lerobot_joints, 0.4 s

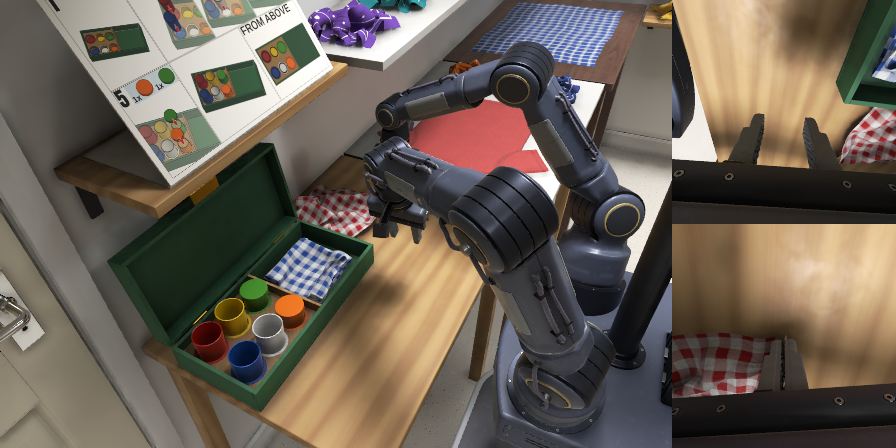R joints -33 44 -47 83 12 62 -107, 532 -212 36, 0 0 -100, -99 -13 0, 2. L joints -10 19 20 102 -9 61 -55, 398 30 129, 0 -31 -95, 100 1 0, 39. Torso joints 331. Base. Camera 93 744 802, 42 -65 -64, -87 -49 -8
{"right_j1.pos": -33.2, "right_j2.pos": 44.0, "right_j3.pos": -47.3, "right_j4.pos": 83.2, "right_j5.pos": 11.9, "right_j6.pos": 62.2, "right_j7.pos": -107.3, "right_grip.pos": 1, "left_j1.pos": -10.5, "left_j2.pos": 19.2, "left_j3.pos": 19.8, "left_j4.pos": 102.2, "left_j5.pos": -9.2, "left_j6.pos": 60.6, "left_j7.pos": -55.4, "left_grip.pos": 36, "t1.pos": 330.7, "forward.pos": 0.0, "left.pos": 0.0, "turn_left.pos": 0.0}

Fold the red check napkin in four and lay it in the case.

{"right_j1.pos": -37.0, "right_j2.pos": 36.9, "right_j3.pos": -51.2, "right_j4.pos": 94.7, "right_j5.pos": 9.1, "right_j6.pos": 57.7, "right_j7.pos": -104.8, "right_grip.pos": 1, "left_j1.pos": -10.5, "left_j2.pos": 19.2, "left_j3.pos": 19.8, "left_j4.pos": 102.3, "left_j5.pos": -9.2, "left_j6.pos": 60.6, "left_j7.pos": -55.4, "left_grip.pos": 36, "t1.pos": 330.8, "forward.pos": 0.0, "left.pos": -0.1, "turn_left.pos": 0.0}
